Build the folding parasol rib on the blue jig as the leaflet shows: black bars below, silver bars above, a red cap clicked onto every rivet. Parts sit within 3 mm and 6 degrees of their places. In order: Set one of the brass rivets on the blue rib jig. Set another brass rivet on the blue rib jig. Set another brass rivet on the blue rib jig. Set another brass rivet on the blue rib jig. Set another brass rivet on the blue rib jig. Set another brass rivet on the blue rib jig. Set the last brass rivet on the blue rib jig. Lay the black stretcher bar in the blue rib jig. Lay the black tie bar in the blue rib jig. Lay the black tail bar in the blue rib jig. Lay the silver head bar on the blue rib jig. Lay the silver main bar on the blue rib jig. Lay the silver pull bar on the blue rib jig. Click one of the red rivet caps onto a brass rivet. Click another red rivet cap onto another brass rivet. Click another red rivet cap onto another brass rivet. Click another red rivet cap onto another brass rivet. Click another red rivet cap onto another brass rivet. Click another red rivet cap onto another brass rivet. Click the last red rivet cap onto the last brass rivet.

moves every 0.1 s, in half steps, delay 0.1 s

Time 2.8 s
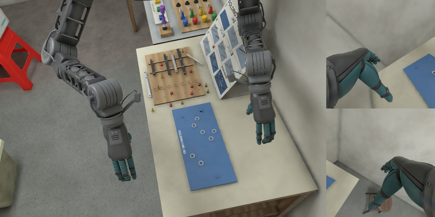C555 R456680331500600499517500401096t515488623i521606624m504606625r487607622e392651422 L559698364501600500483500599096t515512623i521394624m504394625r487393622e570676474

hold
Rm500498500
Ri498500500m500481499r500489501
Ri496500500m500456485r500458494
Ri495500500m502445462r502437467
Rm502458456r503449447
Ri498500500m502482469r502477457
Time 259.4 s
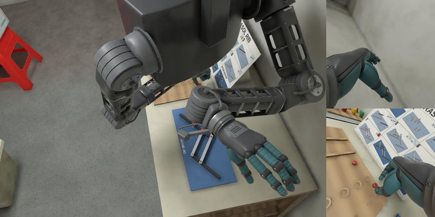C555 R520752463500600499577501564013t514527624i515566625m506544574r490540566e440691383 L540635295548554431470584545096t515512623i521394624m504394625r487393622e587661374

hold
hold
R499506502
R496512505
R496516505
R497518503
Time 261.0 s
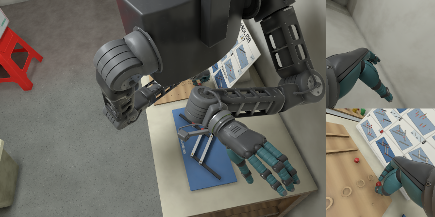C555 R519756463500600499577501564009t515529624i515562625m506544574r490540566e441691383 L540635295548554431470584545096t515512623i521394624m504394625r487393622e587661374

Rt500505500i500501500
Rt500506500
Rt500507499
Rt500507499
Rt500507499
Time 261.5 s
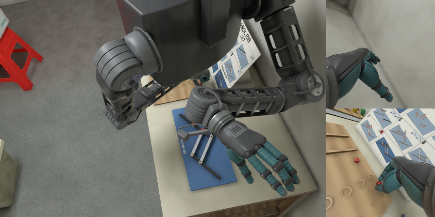C555 R519756464500600499577501564003t515535625i515562625m506544574r490540566e441691383 L540635295548554431470584545096t515512623i521394624m504394625r487393622e587661374

Rt500503499i500498499
Rt501506498i501493498m500500498r500500498
R500498500m500500497r500500497
R498486499m500500497
R500472500m500500497r500500497
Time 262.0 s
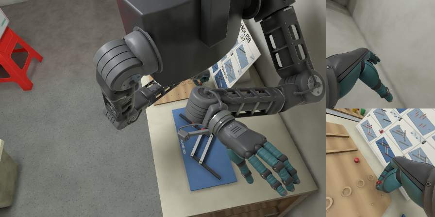C555 R519756463500600499577501564001t515537624i516561625m506544572r490540564e441691383 L540635295548554431470584545096t515512623i521394624m504394625r487393622e587661374

R499466502m500500497r500500497
R500466500i500495499m500500497
R500474500
R500486500m500500497r500501498
R500494500
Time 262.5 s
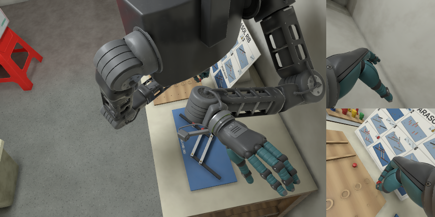C555 R519748463500600499577500564001t515537624i515562625m506544568r490540560e439690383 L540635295548554431470584545096t515512623i521394624m504394625r487393622e587661374

hold
hold
R500484494
R500468484500502500500
R504464459500506500500
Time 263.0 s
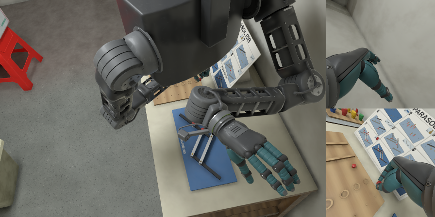C555 R519745463500600499577500564001t515537624i515562625m506544566r490541559e439690383 L540635295548554431470584545096t515512623i521394624m504394625r487393622e587661374

R506470431500510500500
R507478409500514500500
R506486397500518500500
R507494393500522500500e467492443
R507498393500526500500e466490447
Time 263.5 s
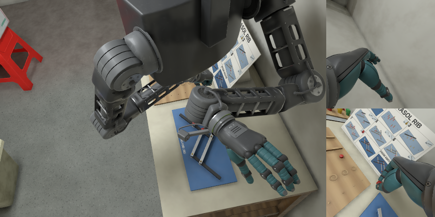C555 R521738441500600500584500554001t515537624i515562625m506544566r490541559e432689372 L540635295548554431470584545096t515512623i521394624m504394625r487393622e587661374

R509500394498530499500e464486456
R507500396498532499500
R507502393498532499500
R507504393498532499500
R507506396498528499500
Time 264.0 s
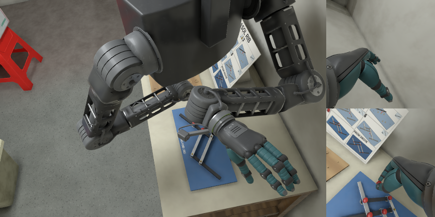C555 R523738412501600500596499528001t515537624i515562625m506544566r490541559e422685360 L540635295548554431470584545096t515512623i521394624m504394625r487393622e587661374

R506510400498524499500
R507514411498520499500
R504518430500516500500
R503522453500512500500
R503524471
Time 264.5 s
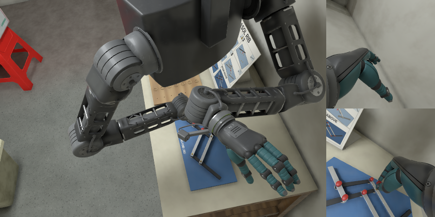C555 R525742389502600499600498509001t515537624i515562625m506544566r490541559e417681352 L540635295548554431470584545096t515512623i521394624m504394625r487393622e587661374

R502524488
R501520496497502500500
R500516500
R499510502500500500500
R500506500
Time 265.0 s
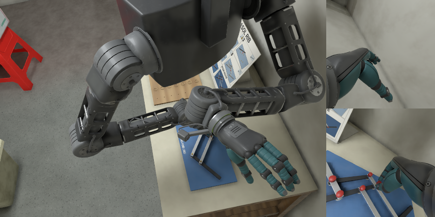C555 R525747386501600498600499506001t515537624i515562625m506544566r490541559e418682352 L540635295548554431470584545096t515512623i521394624m504394625r487393622e587661374

Rt499505498i501494498
hold
hold
R500502500
R502506501
